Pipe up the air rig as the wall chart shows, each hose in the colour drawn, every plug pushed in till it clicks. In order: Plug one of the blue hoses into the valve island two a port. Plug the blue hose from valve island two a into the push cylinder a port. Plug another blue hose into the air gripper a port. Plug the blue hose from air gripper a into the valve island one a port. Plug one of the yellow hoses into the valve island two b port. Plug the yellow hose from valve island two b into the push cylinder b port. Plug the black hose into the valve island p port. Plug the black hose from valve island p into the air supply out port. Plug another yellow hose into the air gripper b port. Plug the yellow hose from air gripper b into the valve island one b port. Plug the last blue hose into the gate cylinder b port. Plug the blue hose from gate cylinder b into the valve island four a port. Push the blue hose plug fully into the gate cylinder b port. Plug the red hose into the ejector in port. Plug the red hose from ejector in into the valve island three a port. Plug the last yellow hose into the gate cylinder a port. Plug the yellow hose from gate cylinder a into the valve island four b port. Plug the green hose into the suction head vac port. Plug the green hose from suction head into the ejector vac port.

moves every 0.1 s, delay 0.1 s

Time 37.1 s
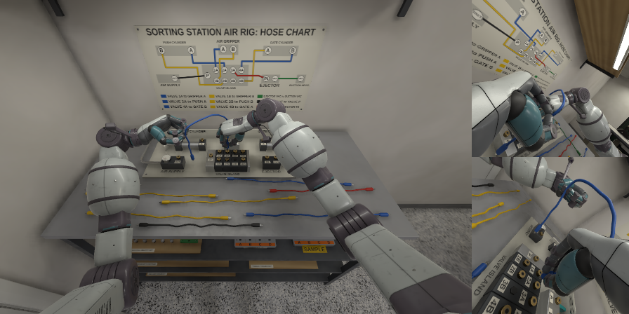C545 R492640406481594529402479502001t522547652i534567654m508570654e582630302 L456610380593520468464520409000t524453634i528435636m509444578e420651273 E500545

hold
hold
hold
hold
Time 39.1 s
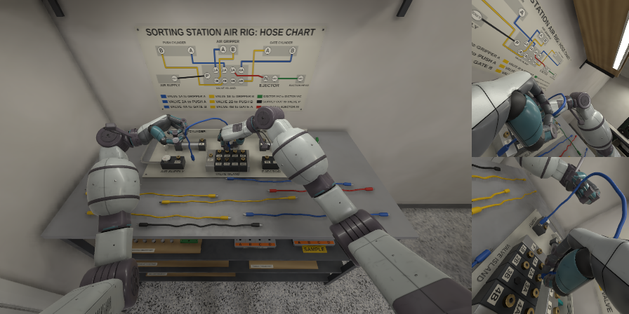C545 R493643406486590540401484500001t522547652i534567654m508570654e585632299 L456610380593521468464521409000t524453634i528435636m509444578e420651273 E500545

R498502502
R498502502
R498502502 L500500500
R498502502
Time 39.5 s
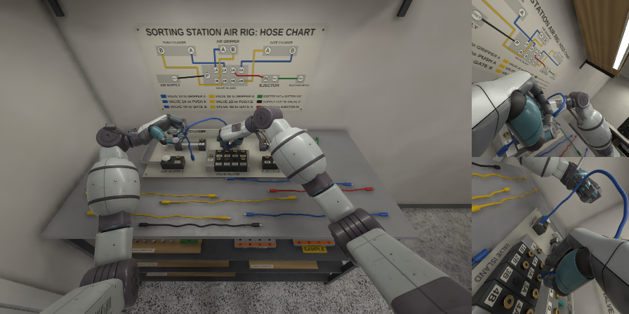C545 R492644407486591540401485500001t522547652i534567654m508570654e584632300 L456610380593521468464521409000t524453634i528435636m509444578e420651273 E500545

R498503502
R498502502
R498502502
R498502502
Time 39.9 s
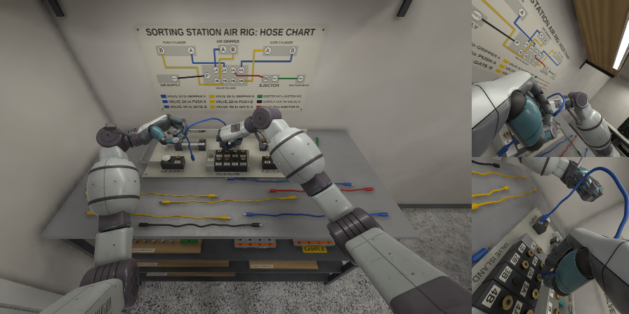C545 R491645408486591540401485500001t522547652i534567654m508570654e583632300 L456610380593521468464521409000t524453634i528435636m509444578e420651273 E500545

R498503502
R500500500
Rt502521492
hold
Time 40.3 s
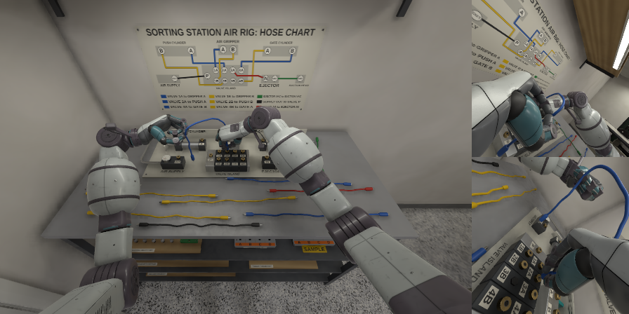C545 R491645409486591540401485500001t522547652i534567654m508570654e582631301 L456610380593521468464521409000t524453634i528435636m509444578e420651273 E500545

hold
hold
hold
R500501500
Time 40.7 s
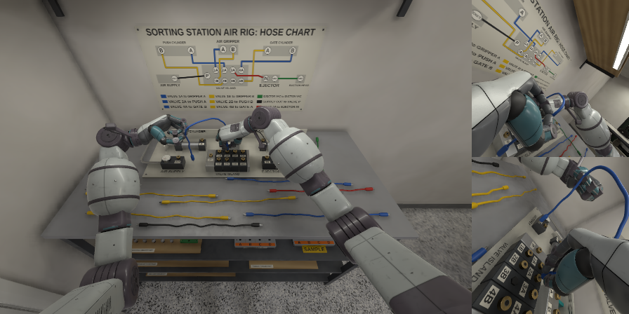C545 R491645408486591540401485500001t522547652i534567654m508570654e582632301 L456610380593521468464521409000t524453634i528435636m509444578e420651273 E500545

R500502500
R500503500
R501505499
R501506499
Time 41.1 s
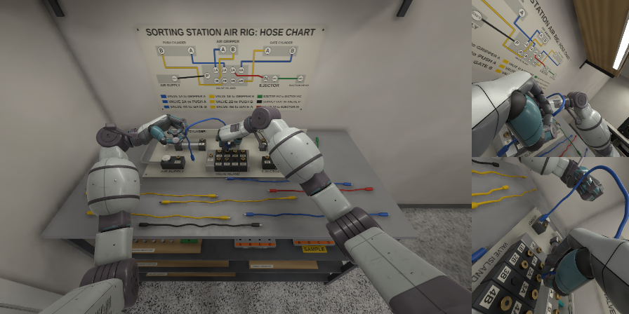C545 R491645409486590540401485500001t522547652i534567654m508570654e582632301 L456610380593521468464521409000t524453634i528435636m509444578e420651273 E500545

hold
hold
hold
hold
